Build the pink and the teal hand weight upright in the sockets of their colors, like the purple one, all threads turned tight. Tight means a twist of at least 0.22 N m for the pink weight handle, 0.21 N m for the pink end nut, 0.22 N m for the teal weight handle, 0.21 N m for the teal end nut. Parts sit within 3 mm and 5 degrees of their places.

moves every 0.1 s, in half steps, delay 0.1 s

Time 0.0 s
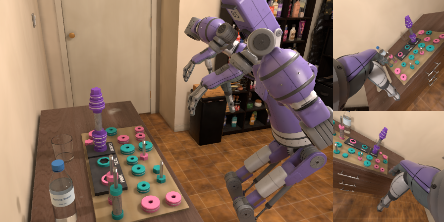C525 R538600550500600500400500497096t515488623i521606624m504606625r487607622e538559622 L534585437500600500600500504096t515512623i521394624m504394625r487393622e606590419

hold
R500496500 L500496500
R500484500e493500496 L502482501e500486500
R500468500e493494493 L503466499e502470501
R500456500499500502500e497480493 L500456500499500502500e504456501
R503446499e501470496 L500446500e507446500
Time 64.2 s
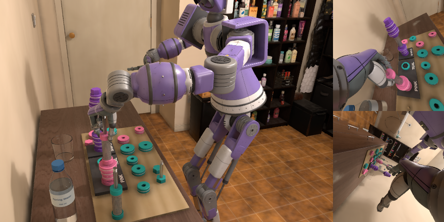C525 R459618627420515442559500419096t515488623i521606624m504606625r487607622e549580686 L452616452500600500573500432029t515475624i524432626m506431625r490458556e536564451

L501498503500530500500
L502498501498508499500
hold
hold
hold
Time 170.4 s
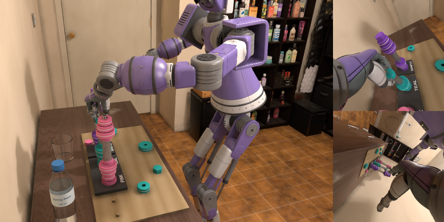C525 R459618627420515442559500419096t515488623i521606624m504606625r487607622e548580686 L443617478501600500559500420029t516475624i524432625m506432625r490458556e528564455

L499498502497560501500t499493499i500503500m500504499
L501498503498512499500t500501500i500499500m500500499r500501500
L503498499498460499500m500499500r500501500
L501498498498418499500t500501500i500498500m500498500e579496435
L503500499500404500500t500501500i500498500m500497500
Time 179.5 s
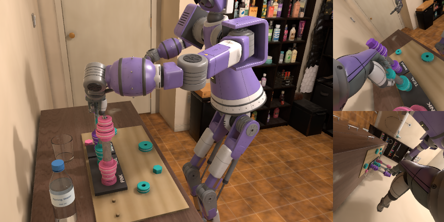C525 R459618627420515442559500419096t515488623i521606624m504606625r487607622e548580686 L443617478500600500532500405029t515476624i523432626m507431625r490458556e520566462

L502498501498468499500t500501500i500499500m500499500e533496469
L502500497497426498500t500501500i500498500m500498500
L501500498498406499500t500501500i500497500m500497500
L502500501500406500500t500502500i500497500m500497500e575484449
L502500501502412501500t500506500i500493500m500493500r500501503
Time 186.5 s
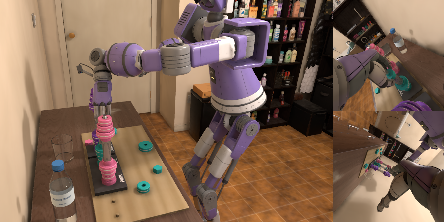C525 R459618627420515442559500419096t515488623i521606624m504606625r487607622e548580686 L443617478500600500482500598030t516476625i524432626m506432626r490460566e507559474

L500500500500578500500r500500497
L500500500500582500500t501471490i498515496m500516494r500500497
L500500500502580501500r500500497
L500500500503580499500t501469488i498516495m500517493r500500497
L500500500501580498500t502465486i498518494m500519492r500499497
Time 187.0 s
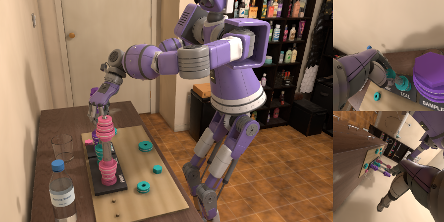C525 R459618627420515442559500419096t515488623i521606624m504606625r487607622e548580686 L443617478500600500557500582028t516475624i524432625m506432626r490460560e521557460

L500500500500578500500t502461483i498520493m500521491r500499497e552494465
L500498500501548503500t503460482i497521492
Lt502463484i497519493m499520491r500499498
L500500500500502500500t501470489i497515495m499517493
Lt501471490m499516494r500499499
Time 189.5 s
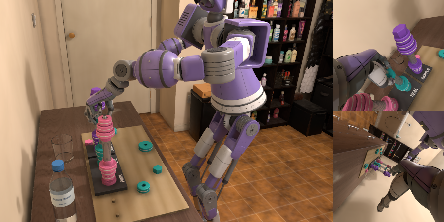C525 R459618627420515442559500419096t515488623i521606624m504606625r487607622e548580686 L443617478500600500599500489027t517474624i524433625m505433626r490457556e537557450

L500500500500528500500
hold
hold
hold
L500502500500516500500t497460482
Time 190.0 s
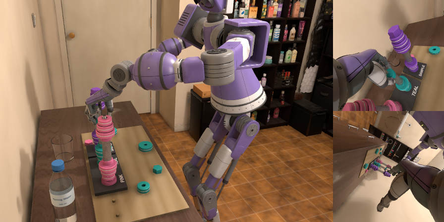C525 R459618627420515442559500419096t515488623i521606624m504606625r487607622e548580686 L443617478500600500596500471027t518474624i524433625m504434625r490457556e537558450

L500502500500530500500
L500502500500524500500
hold
hold
hold
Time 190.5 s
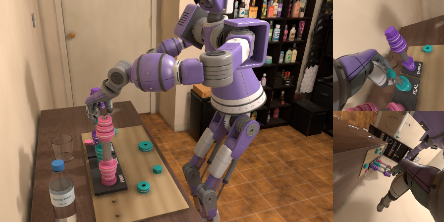C525 R459618627420515442559500419096t515488623i521606624m504606625r487607622e548580686 L443617478500600500591500458026t518474624i524433625m504434625r490457556e536559450

L500500500500510500500t496460482
L500500500500516500500
hold
Lt494460481
hold
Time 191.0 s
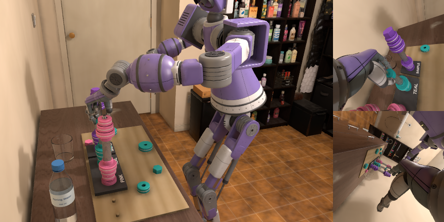C525 R459618627420515442559500419096t515488623i521606624m504606625r487607622e548580686 L443617478500600500588500452026t518474624i524433625m504434625r490457556e536560451

hold
L499500502500488500500
L499500502500476500500t495469489i498516495m501515494e507484497
L500500500500484500500t498489498i499505499m501505499
Lt503500500i500499500m499500500
Lt503500500i500498500m499499500
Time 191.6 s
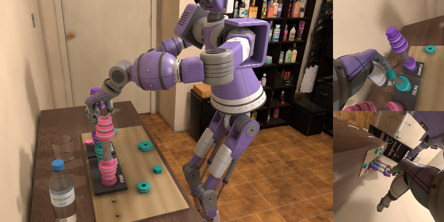C525 R459618627420515442559500419096t515488623i521606624m504606625r487607622e548580686 L443617478500600500593500463028t515476624i524433625m505433626r490457556e536558450

Lt502501499i500498500m500499499
Lt501501499i500498500m500498499
Lt500505500i500494500m500495500r500501502
Lt499509500i500489500m501490500r500501505
Lt498507500i500492500m502492500r500501505
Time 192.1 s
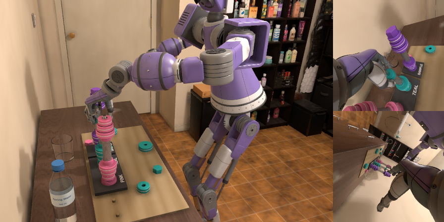C525 R459618627420515442559500419096t515488623i521606624m504606625r487607622e548580686 L443617478500600500593500463038t517480624i524427625m504428626r490458557e536558450

Lt498503500i500497500r500501506
Lr500501505
Lr500501504
hold
hold
L500476500t500505500i500495500m500494500
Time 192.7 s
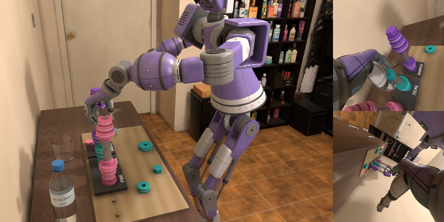C525 R459618627420515442559500419096t515488623i521606624m504606625r487607622e548580686 L443617478500600500593500463049t515485624i524422625m506422625r490460565e536558450

L503452502t500511500i500489500m500489500
L516438513500498500500t500511500i500489500m500489500
L532440528
L551466546500498500500
L567500559e539488485
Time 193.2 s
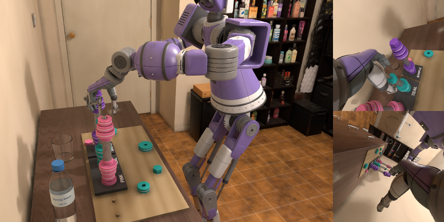C525 R459618627420515442559500419096t515488623i521606624m504606625r487607622e548580686 L447605481500600500593500464071t515496624i524410626m506410625r490460566e540553449

L570530564500498500500
L572548565
L565562560501498498500
L562572555501498498500
L556580549501498498500
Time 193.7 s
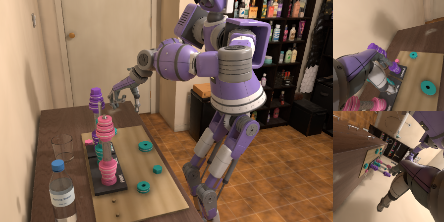C525 R459618627420515442559500419096t515488623i521606624m504606625r487607622e548580686 L465614497500600500594500465072t515497624i524410625m506409625r490460566e548555446

L549584545
L544592542500498500500e494544506
L537596534e492550509
L528600526500498500500e492556512
L518598517e491556513
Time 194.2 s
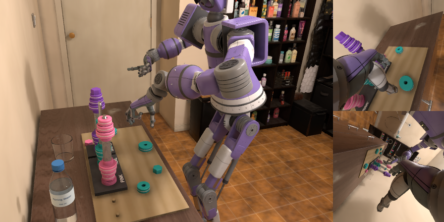C525 R459618627420515442559500419096t515488623i521606624m504606625r487607622e548580686 L478637509500600500594500467072t515497624i524410625m506409625r490460566e548567447

L511578509e494544513
L505556503500498500500e496532509
L500526500
L501510498
hold
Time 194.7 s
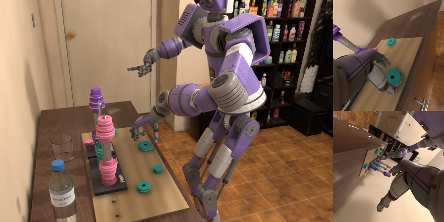C525 R459618627420515442559500419096t515488623i521606624m504606625r487607622e548580686 L481656512501600500595499469072t515497624i524410625m506409625r490460566e546577449

hold
L498514499t500496500i500502500m500503500
L497528498t500490500i500508500m500508500
L498534499t500487500i500512500m500512500
L500530500t500488500i500512500m500512500
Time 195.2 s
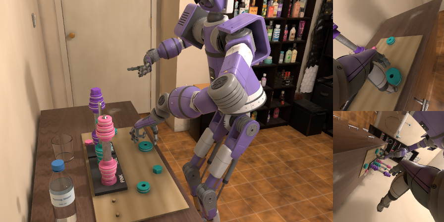C525 R459618627420515442559500419096t515488623i521606624m504606625r487607622e548580686 L480659511500600500595499469065t515493624i524413625m506413625r490460566e546579450

L500520500t500501500
Lt500491499i499503500m500502499r500500499
Lt501477497i499507499m500506498r500500497
Lt502468493i498510498m500509497
Li498512498m500511497r500500497
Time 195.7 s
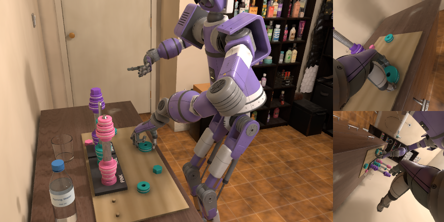C525 R459618627420515442559500419096t515488623i521606624m504606625r487607622e548580686 L480663512500600500595500469051t515487624i524421626m506421625r490460564e546581451

Lt502469492i498517497m500516496r500500497
L500498500t502470493
L500480500500498500500r500500497
L498456499500494500500
L491426496500490500500r500499497
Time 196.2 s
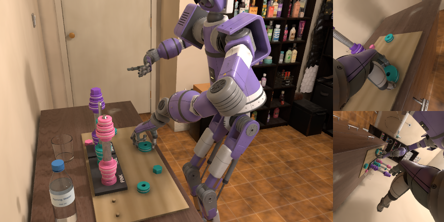C525 R459618627420515442559500419096t515488623i521606624m504606625r487607622e548580686 L481662511501600500595499469049t516485624i524421625m505421625r490460560e546581451

L488406492500486500500e502454487
L484398487500482500500e500450486
L481400485500480500500t501469492r500499499e501452488
L477402480500480500500e498456492
L472402477500480500500e496456495
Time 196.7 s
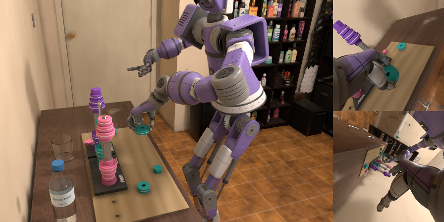C525 R459618627420515442559500419096t515488623i521606624m504606625r487607622e548580686 L477638509500600500599500483049t516485624i524421625m505421625r490458557e547570447

L470406473500478500500r500499499e491456499
L467406471500478500500
L463412468500478500500
L458412465500478500500
L455418460498478499500
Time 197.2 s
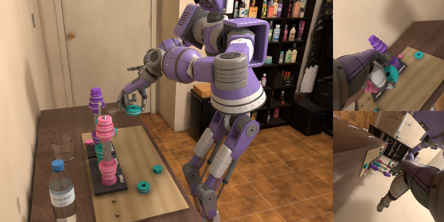C525 R459618627420515442559500419096t515488623i521606624m504606625r487607622e548580686 L469613501500600500600500503049t515485624i524421625m505421625r490457556e546559447

L451422455498478499500
L446430452499478502500e476470511
L441440448499480502500e475470512
L435458442500482500500e471480514
L437478443500484500500e472494513
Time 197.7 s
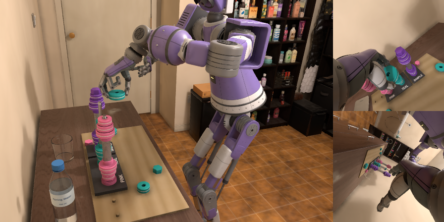C525 R459618627420515442559500419096t515488623i521606624m504606625r487607622e548580686 L455594488500600500597500524049t515485624i524421625m505421625r490457556e540550449

L451500455499488502500e476502511
L468512472499492502500e486504507
L486512486
L498504496499498502500
L502500501
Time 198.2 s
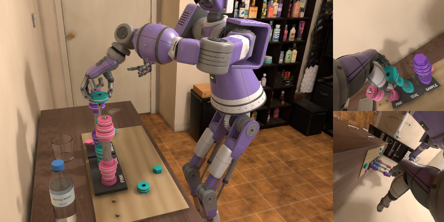C525 R459618627420515442559500419096t515488623i521606624m504606625r487607622e548580686 L443593478500600501594499533049t515485624i524421625m505421625r490457556e534550452

hold
hold
hold
L500510500
L500524500
L502540501
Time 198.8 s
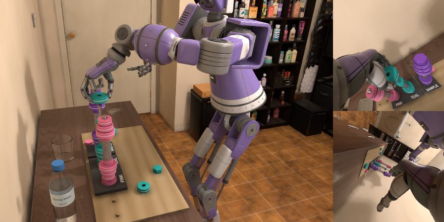C525 R459618627420515442559500419096t515488623i521606624m504606625r487607622e548580686 L444594478500600500594500533049t515485624i524421625m505421625r490457556e534551451

L502550501
L500558500
L500556500t502477495i498513498m500512497
L500544500t501492499i499504499m500504499e500512500
L500528500t500501500i500499500m500499500
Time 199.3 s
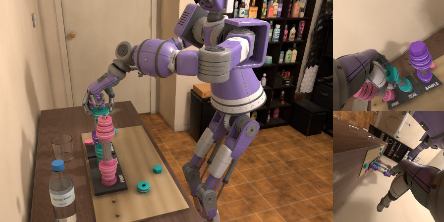C525 R459618627420515442559500419096t515488623i521606624m504606625r487607622e548580686 L444608478500600500594500533050t515485624i524421625m505420625r490457556e534557451

L502512501t500501500
Lt500501500i500498500m500498500
Lt500501500i500498500m500498500
Lt500506500i500494500m500494500r500501502
Lt500509500i500492500m501491500r500501505
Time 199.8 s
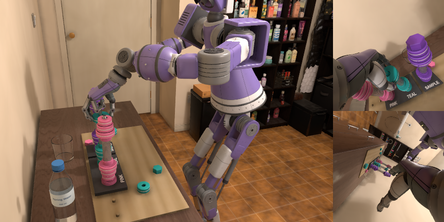C525 R459618627420515442559500419096t515488623i521606624m504606625r487607622e548580686 L444612478500600500594500533055t515487624i524418625m505418625r490457556e534558451

Lt500507500i500494500m501494500r500503506
Lt500501500i500501500m501501500r500502506
L500484500t500498500r500501505
L500460500r500500504
L505434503
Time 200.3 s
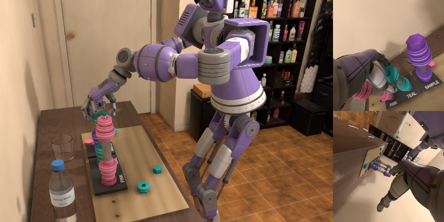C525 R459618627420515442559500419096t515488623i521606624m504606625r487607622e548580686 L444612478500600500594500533068t515494624i524412625m506412625r490460563e534557451

L512416511
L527418525
L543438543e512466496
L551472560
L555504575
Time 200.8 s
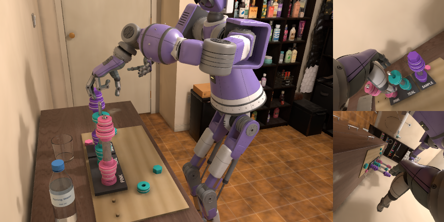C525 R459618627420515442559500419096t515488623i521606624m504606625r487607622e548580686 L449592484500600500594500533065t515493624i524414625m506414625r490460566e537550450

L547534582
L533552580
L521566581
L511572577e448526531
L502576573e445530536
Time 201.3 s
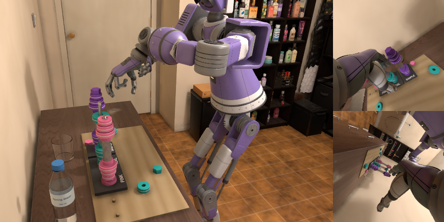C525 R459618627420515442559500419096t515488623i521606624m504606625r487607622e548580686 L460599503500600500594500533065t515493624i524414625m506414625r490460566e531553453

L492578569e443540542
L483580565e445546547
L477582564e446548553
L468578558e453548555
L464580558e458548559
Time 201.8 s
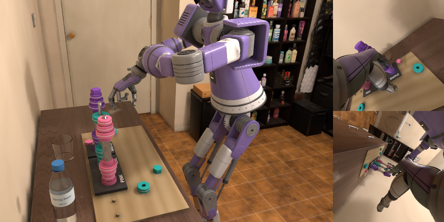C525 R459618627420515442559500419096t515488623i521606624m504606625r487607622e548580686 L457623524500600500594500533065t515493624i524414625m506414625r490460566e516563465

L459578554e462546561
L454582551e464550565
L450580546e471548565
L449576541e477544564
L458566530
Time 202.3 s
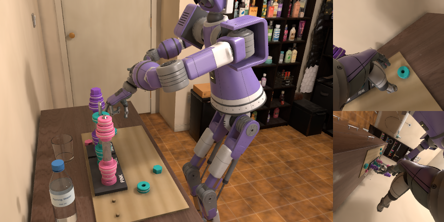C525 R459618627420515442559500419096t515488623i521606624m504606625r487607622e548580686 L446644538501600500594499533065t515493624i524414625m506414625r490460566e505576482

L472550517
L485526504
L494512501
hold
hold
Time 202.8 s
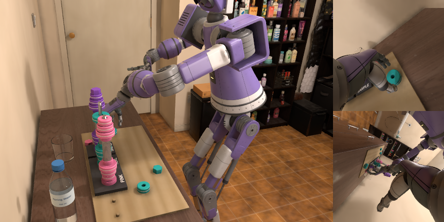C525 R459618627420515442559500419096t515488623i521606624m504606625r487607622e548580686 L439656543500600500594500533065t515493624i524414625m506414625r490460566e503583491

L499512497i500501500m500501500
L499526497t500494500i500507500m500507500
L500534500t500489500i500512500m500512500
L500530500t500489500i500512500m500512500
L500520500t500490500i500511500m500511500
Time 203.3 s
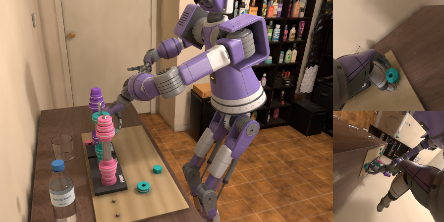C525 R459618627420515442559500419096t515488623i521606624m504606625r487607622e548580686 L439660542500600500594500533053t515488625i524420625m506420625r490460566e504586492

Lt500501500i499500500m500501500
Lt501490498i499503499m500503498r500500499
Lt502478496i499508498m499507497r500500497
Lt502472493i499512497m499512496
Lt502474494r500500497
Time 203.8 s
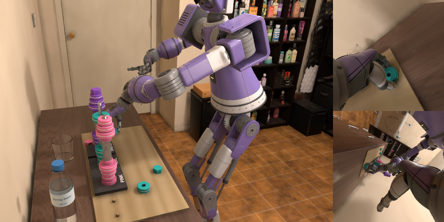C525 R459618627420515442559500419096t515488623i521606624m504606625r487607622e548580686 L439663542500600500594500533044t515484624i524425625m506425625r490460565e504587493

L500496500t502472493i499515497m500514496r500500497
L504478498e496482492
L508454496r500500497e496468481
L520428484e502458461
L535414473t501472493r500499497e510454442
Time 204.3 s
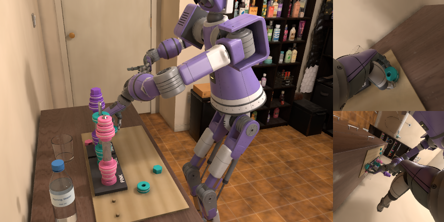C525 R459618627420515442559500419096t515488623i521606624m504606625r487607622e548580686 L440658542500600500594500533043t516483624i524426625m507425625r490460560e504584491

L543410464e516452436
L547412459e523450436
L545412453t502472493i498514497r500499499e530448436
L543414450e535450440
L538416443e541450438
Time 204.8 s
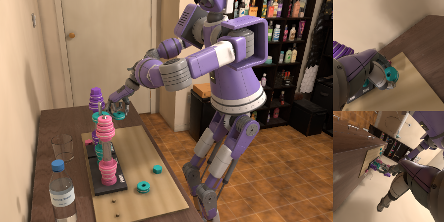C525 R459618627420515442559500419096t515488623i521606624m504606625r487607622e548580686 L450638534499600500594501533043t515483624i524426625m507425625r490459557e509571474

L533418440t503472493r500499499e546450442
L529418435e552450443
L521420432e555452450
L512424428e557456454
L502424425e558460459
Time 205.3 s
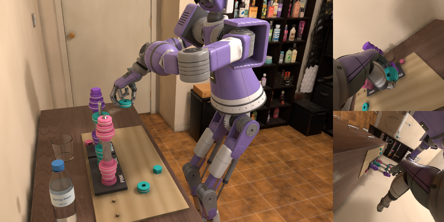C525 R459618627420515442559500419096t515488623i521606624m504606625r487607622e548580686 L459616518500600500594500533043t515483624i524426625m507425625r490457556e522558459

L493430421e553466468
L482436418e549470473
L469444417
L456450418
L446468423
